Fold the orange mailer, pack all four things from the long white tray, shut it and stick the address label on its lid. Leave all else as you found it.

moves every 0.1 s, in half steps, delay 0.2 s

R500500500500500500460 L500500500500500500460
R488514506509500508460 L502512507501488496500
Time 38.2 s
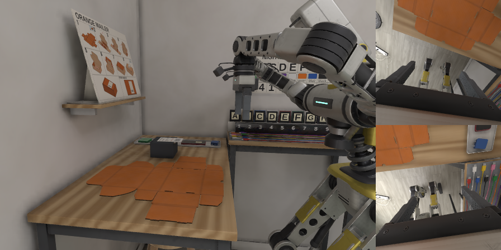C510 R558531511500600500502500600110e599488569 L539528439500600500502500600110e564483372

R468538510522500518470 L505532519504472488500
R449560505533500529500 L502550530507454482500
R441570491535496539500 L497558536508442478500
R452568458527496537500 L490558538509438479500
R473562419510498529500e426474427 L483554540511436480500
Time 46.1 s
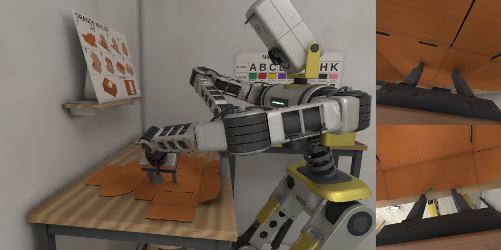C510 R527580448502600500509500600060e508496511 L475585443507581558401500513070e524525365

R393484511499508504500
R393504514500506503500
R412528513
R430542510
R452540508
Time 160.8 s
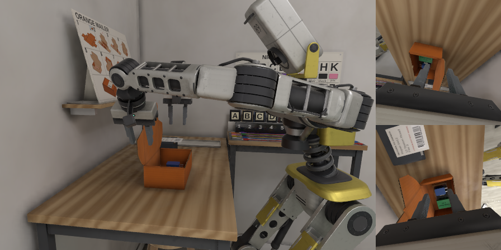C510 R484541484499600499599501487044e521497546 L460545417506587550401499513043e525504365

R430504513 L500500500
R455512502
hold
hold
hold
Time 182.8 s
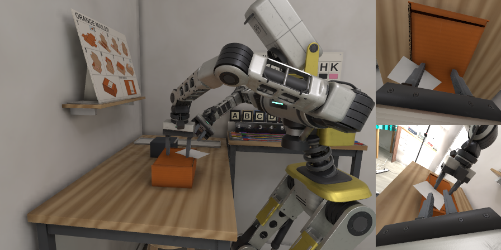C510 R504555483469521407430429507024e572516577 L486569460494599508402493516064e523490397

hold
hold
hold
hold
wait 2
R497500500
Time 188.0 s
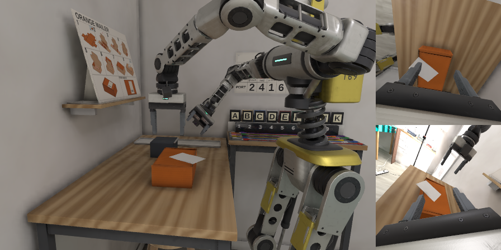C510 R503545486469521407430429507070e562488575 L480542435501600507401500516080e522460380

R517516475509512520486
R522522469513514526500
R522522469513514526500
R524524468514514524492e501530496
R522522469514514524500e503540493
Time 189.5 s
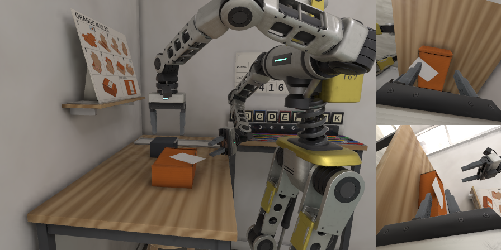C510 R517564462427514433487401493033e561523562 L480542435501600507401500516080e522460380

R470502476
R470502476
R470502473
R475502477
R484500487
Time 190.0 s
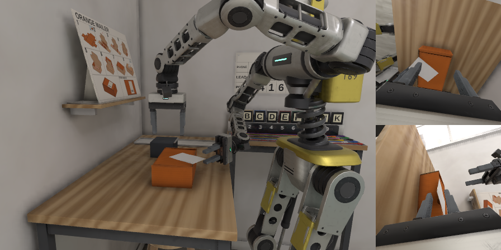C510 R510568454425512435492401491030e559531555 L480542435501600507401500516080e522460380

hold
hold
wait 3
R503502500
hold
hold
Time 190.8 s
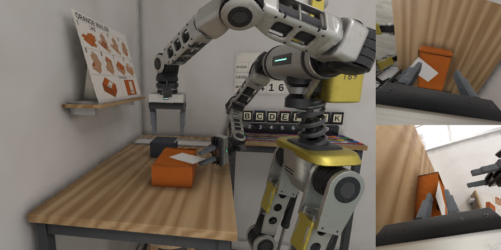C510 R506568451425512435492401491030e557533552 L480542435501600507401500516080e522460380

R500500500500500500484
hold
hold
hold
R499500502500500500486
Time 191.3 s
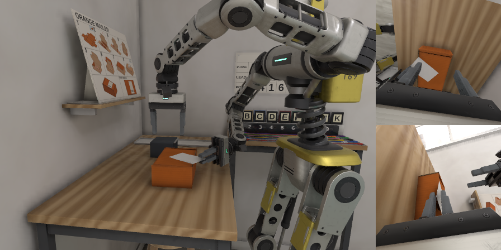C510 R507569451425512435492401491014e557533552 L480542435501600507401500516080e522460380

hold
hold
R499490502492500494500
R497474500484502482500
R496462502474504469500
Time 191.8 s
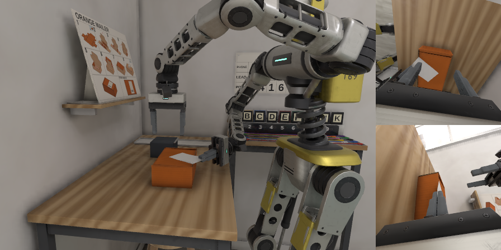C510 R507568451425512435492401491000e557533552 L480542435501600507401500516080e522460380

R495462506467502458500
R492462509461500453500
R492460509459498452500
R490460512461496450500
R489462514465494448500
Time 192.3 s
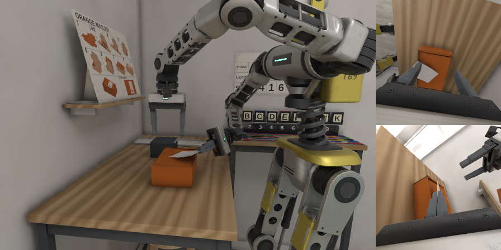C510 R505560452428518432463408515000e556527557 L480542435501600507401500516080e522460380

R487466516466492447500
R486468517469490446500
R482470519469488446500
R482470519469486446500
R482476519470486445500
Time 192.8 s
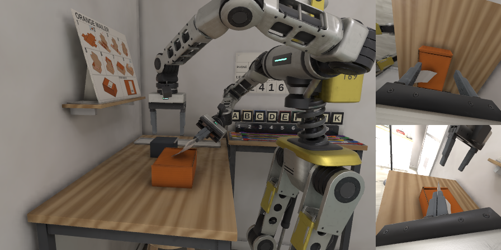C510 R502550456443525422425445537000e555515565 L480542435501600507401500516080e522460380

R483478517474488443500e491472508
R482482516480486442500e485478503
R482484516484484441500e484490497
R481488518485484439500e482500493
R482488516484486438500e477508487
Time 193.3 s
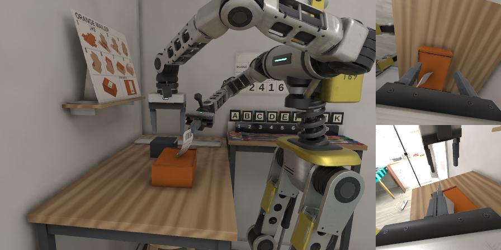C510 R498544461467527409406500534000e554507568 L480542435501600507401500516080e522460380

R481488513484486443500e478518482
R484490513488488452500e481520482
R491494508492492468500e487516487
R496496502496496486500
hold
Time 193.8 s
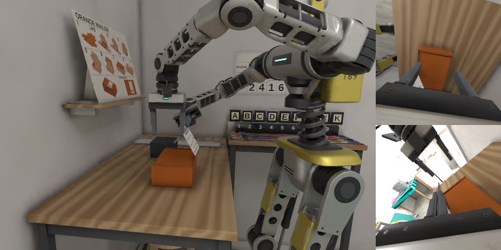C510 R493541465494525403416552518000e548509565 L480542435501600507401500516080e523460380

hold
R502500501500500503500 L502496501500500500486
R503498500500500513500 L507472511500500503500
R506496499500498526500 L515444523498498506482
R507492501500498538500 L525426539497496510500
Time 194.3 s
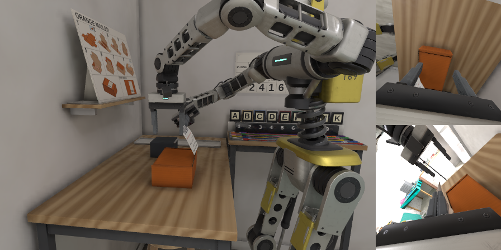C510 R492540466497523403419557516000e548510564 L480542435501600507401500516066e523460380

R507488501499498546500 L536428555497496510494
R507488501498498547500 L549452570497496510500
R507488501499496546500 L555478581497496510496e516458562
R507488501499496546500 L552494578497496510500
R507488501498498544500e525524497 L542500562497498507500
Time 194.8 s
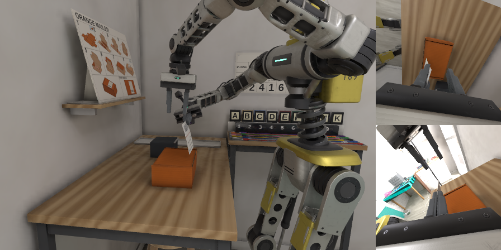C510 R494538466491520402405526514000e552512566 L487526447492600504401492513042e527447386

R507492498498498540500 L522514536499500504500
R506494499499498533500 L504526514
R501494498499498520500 L496536502
L493536499500500500496
L494536501
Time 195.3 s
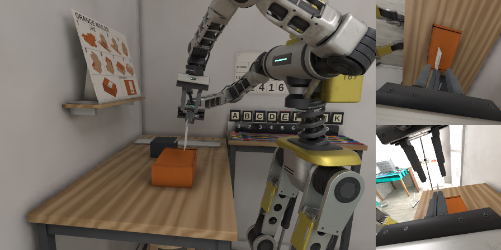C510 R496535466487515402401489511000e557516566 L496528460486599502402486512038e529444398

L496532502
L497522500
hold
hold
hold
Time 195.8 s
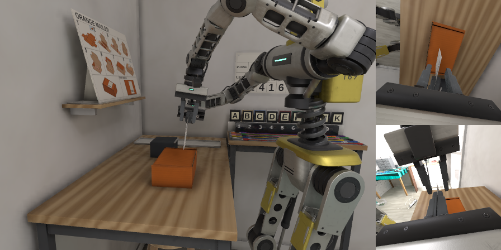C510 R496535466487515402402486511000e557516565 L495536460486599502402486512034e527448400

hold
hold
L500500500500500500480
hold
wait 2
L500500500500500500486
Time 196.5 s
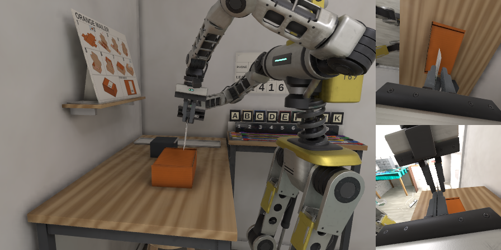C510 R496535466487515402402486511000e557516565 L495536460486599502402486512014e527448400

hold
hold
hold
hold
hold
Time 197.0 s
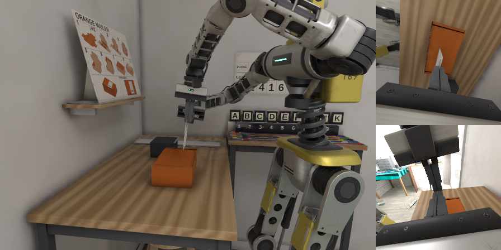C510 R496535466487515402402486511000e557516565 L495536460486599502402486512000e527448400

R502500501500500500516
hold
hold
L501500498
R500498516500500500505
R504494539e524488515
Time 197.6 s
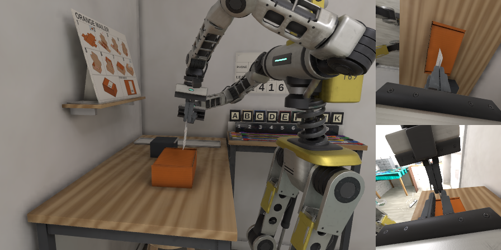C510 R496535466487515402402486511016e558516565 L495536460486599502402486512000e527448400

R502492561507502498504e528470523
R496492572519502495500e519442531
R486492571532502492500e502424530
R475492569546502488500
R468496564553502486503 L497502500499510492500
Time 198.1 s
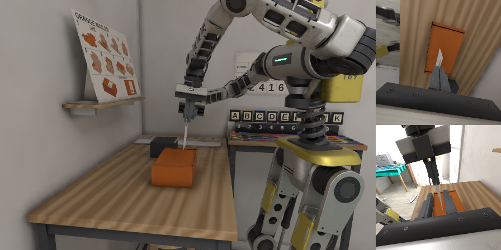C510 R496533479486524404401487511025e562509570 L495536460486599502402486512000e527448400

R465498562555504486500 L492502501498530480500
R467510548557504484500 L486504501496550471500
R468524523557504484500 L485506503496564466500
R470534499553504486500 L486508504499574473500
R474538481546504488500 L487508503503580490500
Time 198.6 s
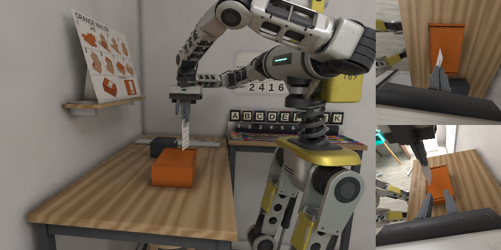C510 R487534494490568427401496509028e556498572 L493537460503600501407502537000e523455399

R482530481532504492500 L490506502507584501500e496518505
R492514488515502497500 L490506502509584502500e497512503
L492506504507582508500
L493508505505580519500
L496506505503578528500
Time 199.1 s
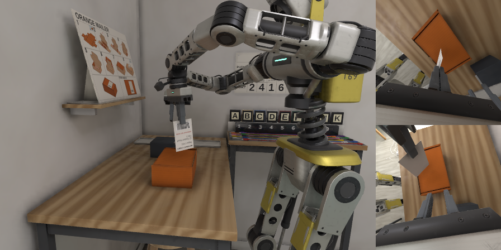C510 R483540491495587450401500511028e542504563 L490538461510600499457505590000e520465402

R500500500 L497504503499576536500
L500506503496574540500
L500506503493570543500
L500506503486568546500
L502508501481566546500e516460521
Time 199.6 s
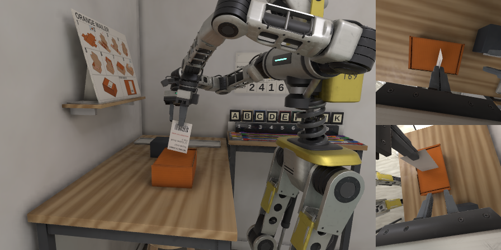C510 R483540491495586450401500511028e541504563 L489540462479598501525504597000e521461398

L503510503475564547500e518464532
L502510501469560547500e505492525
L500510503465558549500e490530512
L499512502461556548500e482554503
L499512504457552550500e483564512
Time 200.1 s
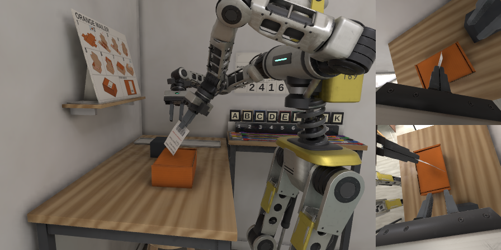C510 R483540491494586450401500511028e541504563 L490543463442581505565543562000e524454402

L497510503453546552500e489560527
L497510503453538549500e491558526
L497510503456532542500e494552521
L499508502469522529500e497538516
L500504500486510514500e499516507
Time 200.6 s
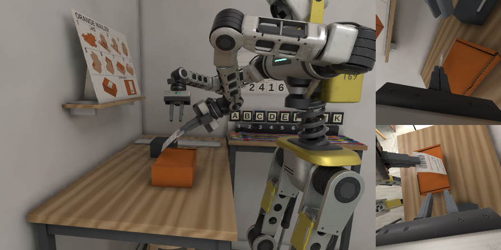C510 R483540491494586450401500511028e541505563 L489546463415551509552585508000e520468406

hold
L500500500
hold
hold
L502514501
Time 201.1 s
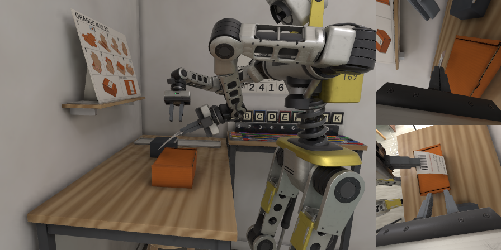C510 R483540491495586450401500511028e541505563 L489546463411544510544590495000e520473408

R500502497503500500500 L504530501500498500500e497536503
R498512480512500502500 L508542499500496500500e495556496
R497524459519500502500 L511546496e498554496
R497536441527502501500 L515544497
R494540434533502501500 L520540498
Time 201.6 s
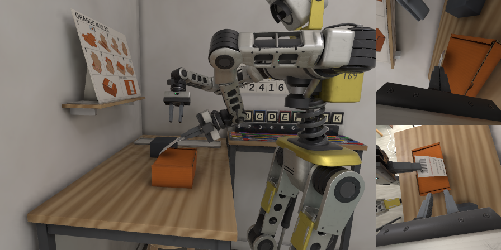C510 R482542489494589455401499511028e540505562 L490553464411544509544590496000e520480408

R494542431534502502500 L518538499e503542500
R493542432533502504500 L514536499e503550493
R495552439529500503500 L510530498e503540493
R496560451520500501500 L507522498
R501562464513500500500 L504512501
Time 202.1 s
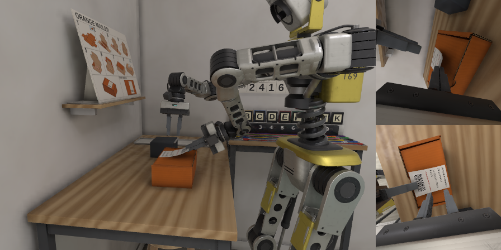C510 R481553471492598482401494512028e524511544 L495563463411544508544590496000e520492409

R503556474 L502506501
R501534486502500501500
hold
R500500500
hold
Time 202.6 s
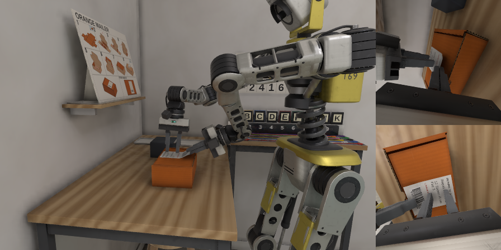C510 R481566464492599490401493511028e520517532 L495566463411544508544590496000e521495409

hold
R500508500
R500518500
R500524500
R500524500 L502498501500500500510
R500524500
hold
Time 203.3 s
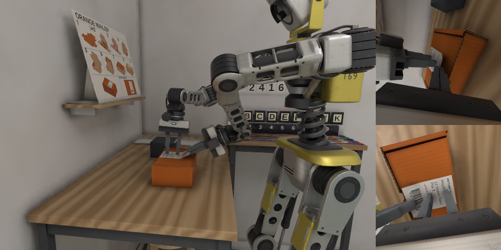C510 R481568464492599490401493511028e521517532 L495566463411544508544590496000e521495409

hold
R500522500501500498500 L501500498
R500522500500500490500 L518492497
R500522500498500483500 L538480495500500500507
R500520500497500487500 L555466496
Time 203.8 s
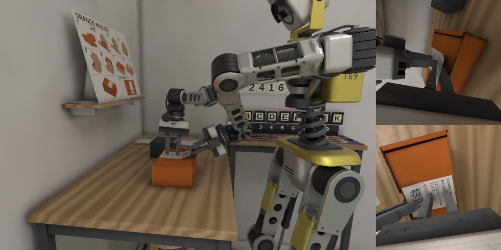C510 R481568464492599491401494511028e521517531 L496565463411544509544590496010e521495409

R503518500 L561460495500498500507
R503506500498500499500 L553458494e499492504
R506492499499500502513 L542462496500500500500
R520488498499500507500 L524478496
R531490497501500511524 L508492499
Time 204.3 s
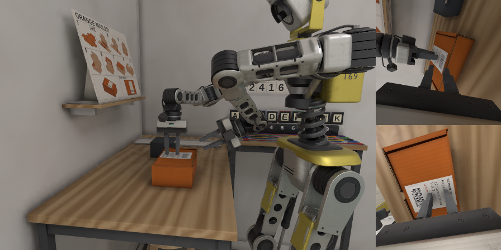C510 R481568464499599490401500511028e520517530 L510557462411544508544590496024e521492411

R528506497501500508500
R514516499501500506500
R506520499
R503520500
hold
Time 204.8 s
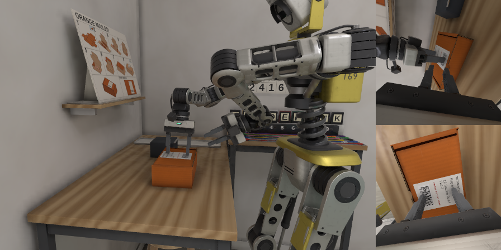C510 R486568463492599490401493511064e522518533 L513554461411544508544590496024e521491411

R502522501
hold
hold
R499492502 L497484482500500500513
R498462506500500503504 L494468459500500500532
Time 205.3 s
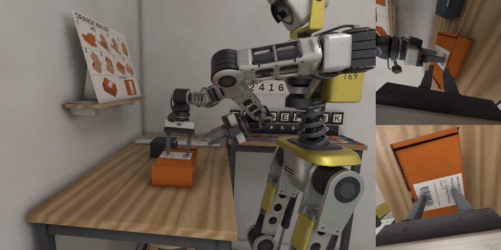C510 R486568463493599490401494511063e522519533 L513554461411544508544590496024e521492411

R495434522497500503500 L494454444
R499424546496500499506e503460547 L494450438500500500516e491432457
R501432568493500497500 L493454442e496424466
R504442578491500495504 L493464451e502428478
R506448582491500495500 L497478472e505456494
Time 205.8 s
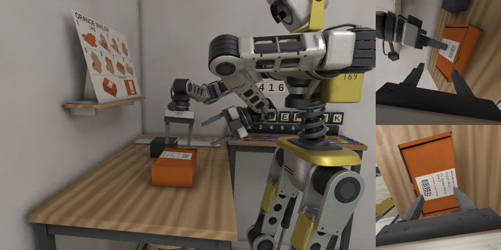C510 R486557468493599489401494511072e522513538 L512545451411544509544590496070e519482402

R506450582491498495503
R505456573494498495500
R503466559494500495500 L500502500
R502480532
hold
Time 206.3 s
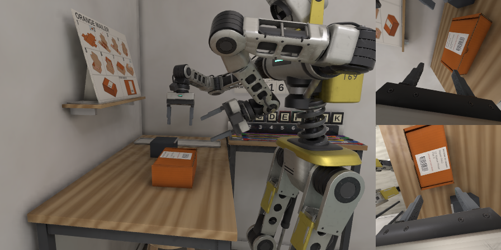C510 R487543489496598481401499511079e532504556 L511540444411544509544590496069e519471400

R500500500
hold
hold
hold
hold
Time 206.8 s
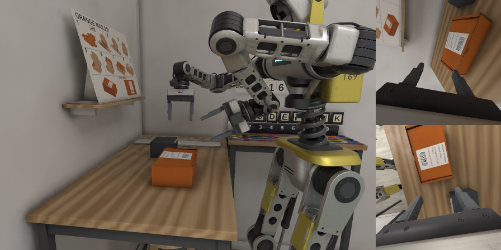C510 R487540493498598479401500511079e534503558 L511540444411544508544590496069e519472400

hold
hold
hold
hold
hold
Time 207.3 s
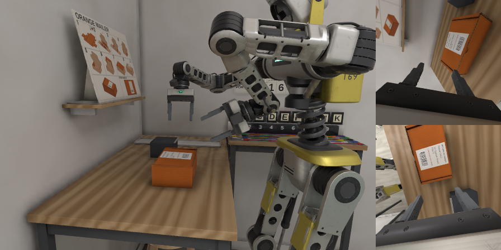C510 R487540493498598479401500511079e534503558 L511540444411544508544590496069e519472400

done
